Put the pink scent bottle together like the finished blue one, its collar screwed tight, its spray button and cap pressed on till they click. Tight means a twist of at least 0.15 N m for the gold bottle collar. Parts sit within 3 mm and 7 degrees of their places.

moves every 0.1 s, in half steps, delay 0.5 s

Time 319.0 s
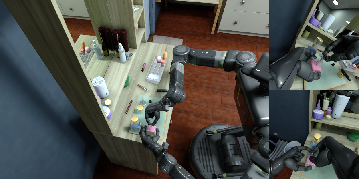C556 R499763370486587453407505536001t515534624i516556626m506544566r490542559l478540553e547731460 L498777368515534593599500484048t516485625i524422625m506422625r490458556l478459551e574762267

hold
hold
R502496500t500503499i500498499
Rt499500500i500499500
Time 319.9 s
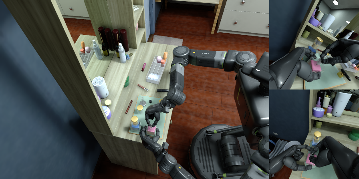C556 R499765370486587453407505536002t515533624i516556626m506544566r490542559l478540553e547732460 L498777368515534593599500484048t516485625i524422625m506422625r490458556l478459551e574762267

R505468514i499511500m500498504l501499504
R509454520t499496500m500499504
R511444526m500499504r500500502l501499503
R511450526l500500502
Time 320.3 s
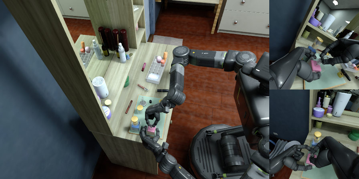C556 R499765370486587453407505536006t516531624i516558626m506544566r490542559l478540553e547732460 L498777368515534593599500484048t516485625i524422625m506422625r490458556l478459551e574762267

R509462522m500500502r500500502l500500502
R506480512m500501502r500500502
hold
Rr500499501
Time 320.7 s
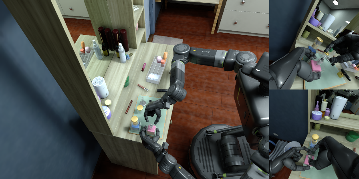C556 R500757374486587453407504536017t515524624i515569626m506543571r490542561l479539557e548727463 L498777368515534593599500484048t516485625i524422625m506422625r490458556l478459551e574762267

R500498502r500499501
Rm500500501
Rt500499500i500501500
Rt500492502i501510502m499501510
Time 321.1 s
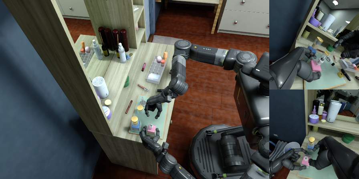C556 R501752376486587453407505536017t515524624i515570626m506543574r490542564l479539559e549725466 L498777368515534593599500484048t516485625i524422625m506422625r490458556l478459551e574762267

Rt500479502i502519502m498513534r500500501
Rt500471500i505529499m498542547r500499501
Rt501473496i507525496m500554537
Rm502543515
Rt500492498m502525501
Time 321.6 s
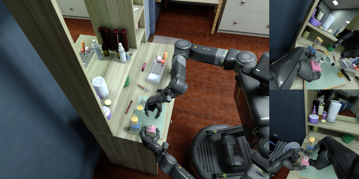C556 R501752377486587453407505536021t515522625i515573627m506543577r490541565l479539559e549725466 L498777368515534593599500484048t516485625i524422625m506422625r490458556l478459551e574762267

Rm501512499
Ri501501500
hold
Lt499488498m500505499r500499500
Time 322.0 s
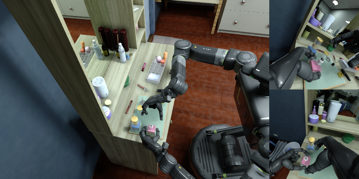C556 R501752377486587453407505536094t515491623i522604625m505595626r490540566l479539559e549725466 L498777368515534593599500484048t516485625i524422625m506422625r490458556l478459551e574762267

R504498508502496500500t500505501i500490501m500494500
R509500520506490502500t500511501i500485501m500488500
R511502534510482502500t500513501i500486500m500488500
R516506543514476501500t500513500i500488500m500488500
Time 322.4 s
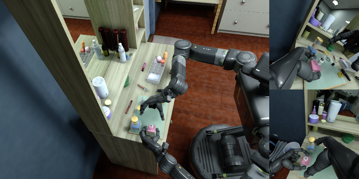C556 R501752377486587453407505536096t515488623i524607624m506606625r490540566l479539559e549725466 L498777368515534593599500484048t516485625i524422625m506422625r490458556l478459551e574762267

R516506549516474503500t500512500i500487500m500488500
R518508549516474503500t500513500i500487500m500488500
R516508549516472503500t500513500i500495500m500488500
R516510549516472501500t500504500i500496500m500495500
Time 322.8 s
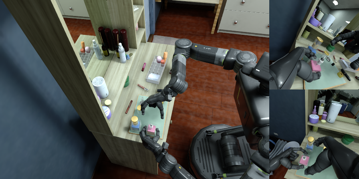C556 R502752379488589455405503532084t515496624i524593625m506597625r490540566l479539559e550724468 L498777368515534593599500484048t515485624i524422625m506422625r490457556l478459551e574762267

R516512551516472501500t500503500m500495500
R518512549516474501500t500499500i500500501m500499500
R518514549516474503500t500507499i500497499m500496499
R516514547516474503500t500501500i500499500m500499500
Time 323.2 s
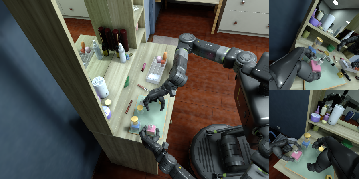C556 R505755391494593465401498511050t515514624i524577625m506580625r490540566l479539559e557723479 L498777368515534593599500484048t515485624i524422625m506422625r490457556l478459551e574762267

R516516547516472501500t500504500i500497500m500498500
R516518545516472501500t501510499i499495500m500495500r500500498l500500498
R516522543516474503500t500500501i500501500m500500501r500500501l500500501
R518524541516474503500t500497500m500502500r500500501l500500501
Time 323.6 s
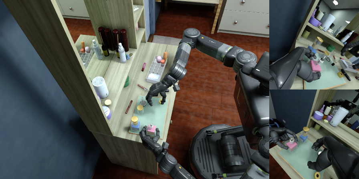C556 R508758401498597476400496492044t515517624i524576625m506576625r490540566l479539559e565722488 L498777368515534593599500484048t515485624i524422625m506422625r490457556l478459551e574762267

R518528539516474503500e531496523
R515534533516474501500i500501500m500501500
R511536524514478501500t500499500
R508532510510484502500
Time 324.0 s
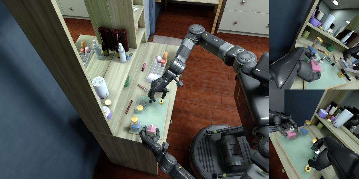C556 R512762411501599487404497472033t516524624i523572625m506572625r490540565l479539559e572722494 L498777368515534593599500484048t515485624i524422625m506422625r490457556l478459551e574762267

R506522504506490502500
R504510500 Lt501488498i499505500
hold
hold
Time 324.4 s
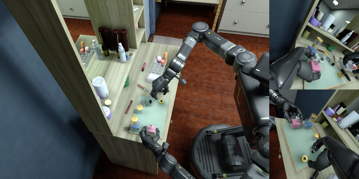C556 R514769419500600498411499455041t515519624i524575625m506575625r490540566l479539560e577722498 L498777368515534593599500484048t515485624i524422625m506422625r490457556l478459551e574762267

hold
hold
R502498498
hold
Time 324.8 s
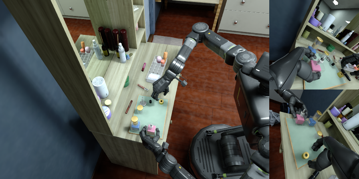C556 R515772419500600501413500451042t515518624i524575625m506575625r490540566l479539560e578723498 L498777368515534593599500484048t515485624i524422625m506422625r490457556l478459551e574762267

R502498498
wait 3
R502510498 Lt501481497i499509499m500508499l500500501
R504524496 Lt501477496i499511499m500511498
R504536494
R504536494498500500500 Lt501477495i499511498
R504532496 Lt501478496
R506526496t500503500i500497500m500497500 Lt501480496i499510498m500510498l500500499
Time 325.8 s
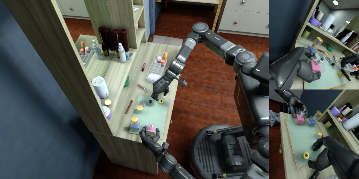C556 R515773419500600501413500451042t515518624i524575625m506575625r490540566l479539560e578723498 L498777368515534593599500484048t515485624i523422625m506422625r490457556l478459551e574763267

R504518496t500508500i500492500m500491500 Li500509499m500509499
R504514496t500512500i500488500m500488500 Lt501481497m500509498
Rt500502500i500499500m500499500
Rt501511498i499494499m500495498r500500498l500500498 Lt501482497i499509499m499509498
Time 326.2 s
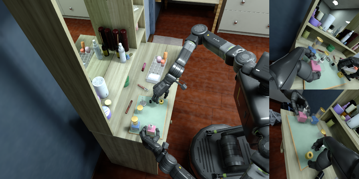C556 R515781418500600500413500451042t515518624i524575625m506575625r490540566l479539560e577727498 L498777368515534593599500484047t515484624i523423625m506422625r490457556l478459551e574763267

Rt502522493i499490497m500490496r500500497 Lt501483497i499508499m499508498
Rt503530489i498484495m499484494r500500497l501500497
Rt503527489r500500497
Rt503527489i498485495r500500497l501501498
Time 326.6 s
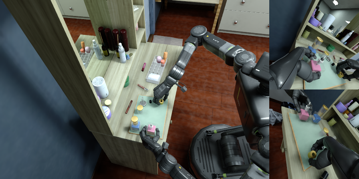C556 R516784417500600500413500451024t515527624i524566626m506566626r490540566l479539560e577728497 L498777368515534593599500484047t515484624i524423626m507422626r490457556l478459551e574762267

Rr500500497l501501498
Rt502525490r500500497l500500498
Rt502524491i498486496m500487495r500500497l500500498
R500488500t501522492i498487496m500488495l500500498
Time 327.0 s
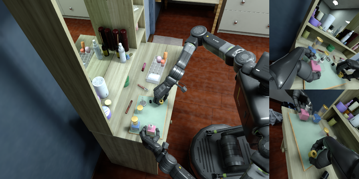C556 R516784417500600500413500451019t516531624i523565625m505565625r490540563l479539557e577728497 L498777368515534593599500484047t515485624i524423626m506422625r490457556l478459551e574762267

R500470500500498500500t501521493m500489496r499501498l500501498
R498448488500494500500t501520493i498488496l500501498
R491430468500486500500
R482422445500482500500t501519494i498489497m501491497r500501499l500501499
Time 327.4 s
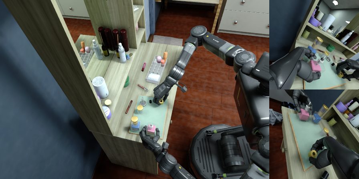C556 R516784417500600500413500451019t516531624i524565625m505565625r491540559l479540554e577728497 L498777368515534593599500484047t515484624i524423626m506422625r490457556l478459551e574763267

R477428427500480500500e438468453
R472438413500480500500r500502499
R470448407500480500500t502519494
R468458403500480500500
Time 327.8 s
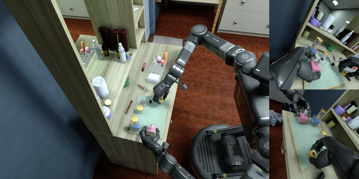C556 R515775414500600500415500447019t515530624i524565625m505564625r490541557l478541552e575725496 L498777368515534593599500484047t515484624i524423626m506422625r490457556l478459551e574763267

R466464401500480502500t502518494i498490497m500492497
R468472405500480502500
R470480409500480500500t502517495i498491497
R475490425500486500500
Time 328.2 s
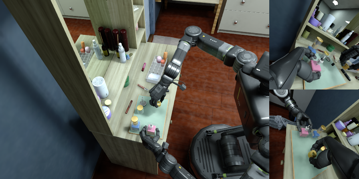C556 R510763400500600500422500437020t515530624i524565625m506564625r490542556l478542551e565720488 L498777368515534593599500484047t515484624i524423626m506422625r490457556l478459551e574762267

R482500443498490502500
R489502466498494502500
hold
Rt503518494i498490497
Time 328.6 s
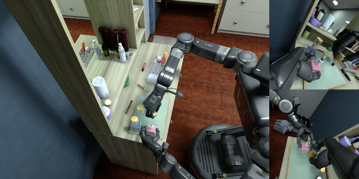C556 R502757378501600501434501425020t515530624i524565625m506564625r490543556l478542551e549717468 L498777368515534593599500484047t515484624i524423626m506422625r490457556l478459551e574762267

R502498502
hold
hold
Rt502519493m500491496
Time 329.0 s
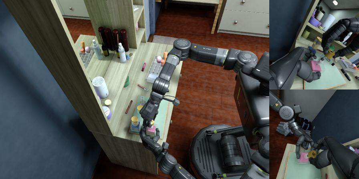C556 R499757370500600500437500422020t515530624i524565625m506564625r490543556l478542551e546718460 L498777368515534593599500484047t515484624i524423626m506422625r490457556l478459551e574762267

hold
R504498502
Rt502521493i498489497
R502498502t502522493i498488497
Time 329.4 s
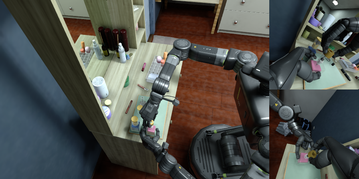C556 R499757370500600500437500422020t516530624i524565625m506564625r490543556l478542551e546718460 L498777368515534593599500484047t515484624i524423626m506422625r490457556l478459551e574762267

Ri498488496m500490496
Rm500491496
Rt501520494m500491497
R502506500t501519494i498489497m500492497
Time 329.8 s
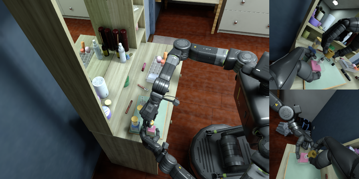C556 R499757370500600500437500422020t516530624i524565625m506564625r490543556l478542551e546718460 L498777368515534593599500484047t515484624i524423626m506422625r490457556l478459551e574762267

R500516500
R500528500
R500532500
R502530500
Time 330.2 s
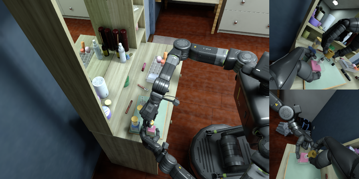C556 R499757370500600500437500422019t515530624i524565625m506564625r490543556l478542551e546718460 L498777368515534593599500484047t515484624i524423626m506422625r490457556l478459551e574762267

R502524500t502518494i498490497
R504520502m500493497
R502514502
R502506502
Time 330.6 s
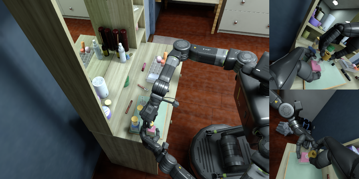C556 R499763370500600500437500422020t515530624i524565625m506564625r490543556l478542551e546721460 L498777368515534593599500484047t515484624i524423626m506422625r490457556l478459551e574762267

hold
hold
R502500502500528500500
R502502502500558500500t502515495i498492497m500494498
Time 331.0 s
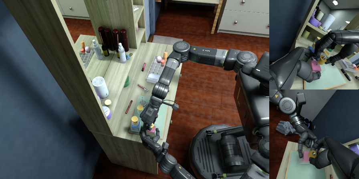C556 R499767370500600500437500422020t515530624i524565625m506564625r490543556l478542551e546723460 L498777368515534593599500484047t515484624i524423626m506422625r490457556l478459551e574762267

R502502500502582500500t502513497i498493498m500495499
R502502500502596500500t502511497m500496499
R502502500500606500500
R502502500500612500500i499494499
R500500500502612500500
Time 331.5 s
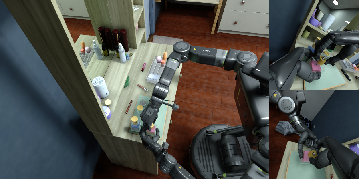C556 R499767370500600499428500430020t515530624i524565625m506564625r490543556l478542551e546722460 L498777368515534593599500484047t515484624i524423626m506422625r490457556l478459551e574762267

R502502498502614500500e481478391
R502502498502614500500e489448390
R500502500502612500500t503511497m500497499e499436390
R500500500502612500500
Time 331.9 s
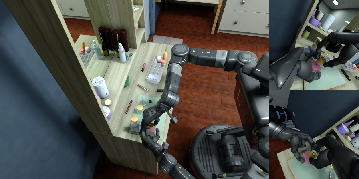C556 R499767369500600499400500491020t515529624i524565625m506564625r490543556l478542551e542721448 L498777368515534593599500484047t515484624i524423626m506422625r490457556l478459551e574762267

R500500500500610500500t503509498i499496499e510502402
R500502502500598500500t501504500i500499500m500499500e512502413 Lt501482497i499510498m500509498
R500500502500576500500t500499500i500501500m501500500e515484433
R500500502500524500500i500501500m500501500
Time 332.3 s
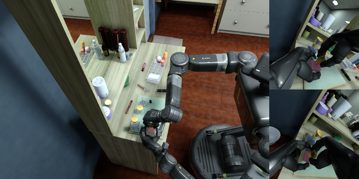C556 R499767369500600499423500564020t514529624i524564625m506564625r490543556l478542551e540712427 L498777368515534593599500484047t515484624i524422626m506422625r490457556l478459551e574762267

R502498502500468500500t501499500i500502500m500502500
R504498504500424500500t501498500i500503500m500502500e488488557
R504496504500402500500t500495500i500505500m500504500r500500501l500500501e487496581 Lt501480497m500510498
R502496502500392500500t500496500m500504500r500498504l501498503
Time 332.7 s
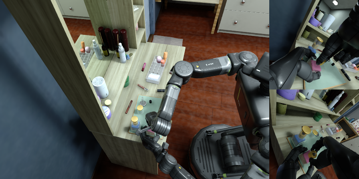C556 R499768369500600500484500599022t514528624i524565625m506565625r490543556l478542551e542711410 L498777368515534593599500484047t515484624i524422625m506422625r490457556l478459551e574762267

R502496502500390500500r500499503l500499503
R504496502500390500500t501499500i500501500r500498506l500498505e502498600
R504498504498390500500l500499503
R502498504498390500500r500500504l500500503 Lt501482497m500509498
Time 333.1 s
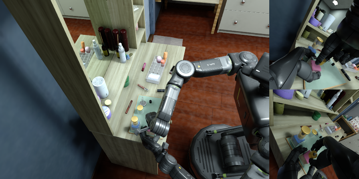C556 R499768369500600500458500591027t514525624i524568625m506567625r490543556l478542551e540708420 L498777368515534593599500484047t515484624i524423625m506422625r490457556l478459551e574762267

R502496504498390500500t500502500i500498500m500498500r500500503l501500503
R502498504500392500500t500505500i500495500m500496500
R500498504498396498500i500495500m500496500e521506565
R498498502498408498500t500504500i500495500m500496500r500500501e516494541
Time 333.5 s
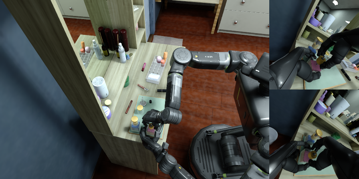C556 R499768369500600501406500535034t515522624i524571625m506571625r490540562l478540556e541707440 L498777367515534593599500484047t515484624i524423625m506422625r490457556l478459551e574762267

R498496502498426500500t500504500i500499500m500496500
R500498502498474500500t500504499i499497499m500498499r500500499e504494510
R500498502498528500500t501512497i499493498m500496498r500500497l500500498
R502498500498568500500t502518494i498489497m500493497
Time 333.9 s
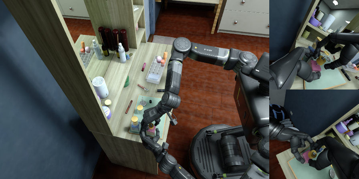C556 R499768369500600501405500468030t515524624i524569625m506569625r490540565l479539559e544708453 L498777367515534593599500484047t515484624i524423625m506422625r490457556l478459551e574762267

R502498500500588500500r500500497l501500497
R502498500500600500500t502517495i498488497m500491497r500500497
R500498500500606500500r500500497l501501498
R500498500500610500500i499489497m500492497r500500497l500500498
